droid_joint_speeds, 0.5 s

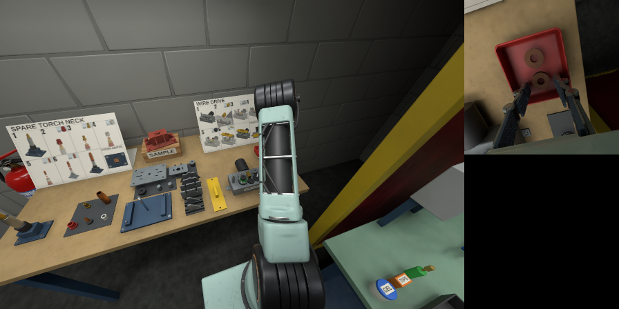R joints 16 49 -20 76 18 57 -40, 559 -283 881, 1 0 -100, 1 -100 0, 52. Torso joints 335. Base. Camera 0 111 1478, 71 -22 -67, -29 -96 0

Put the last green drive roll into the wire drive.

[-0.01, -0.09, -0.02, -0.02, -0.03, 0.10, 0.02, 0.62, 0.000, 0.000, 0.000, 0.000]
